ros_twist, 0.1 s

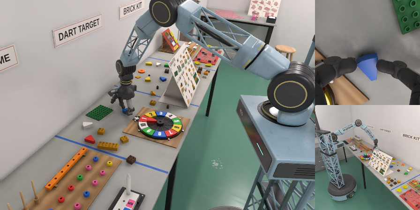R 656 -485 15, 2 -3 -100, 53 -85 3, 31, tips 0 -30 158, 30 113 167, 0 25 160, -30 113 166. Base. Camera 521 734 826, -3 -85 -53, -100 0 6

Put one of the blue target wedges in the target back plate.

twist: {linear: {x: -0.007, y: -0.002, z: 0.123}, angular: {x: 0.00, y: 0.00, z: -0.09}}
gripper: {position: 0.016}
thumb: {thumb_x: 0.000, thumb_y: 0.012, thumb_z: -0.002}
index: {index_x: 0.000, index_y: 0.000, index_z: 0.000}
middle: {middle_x: 0.000, middle_y: -0.012, middle_z: 0.001}
ring: {ring_x: 0.000, ring_y: -0.012, ring_z: 0.011}
cmd_vel: {linear: {x: 0.000, y: 0.000}, angular: {z: 0.00}}
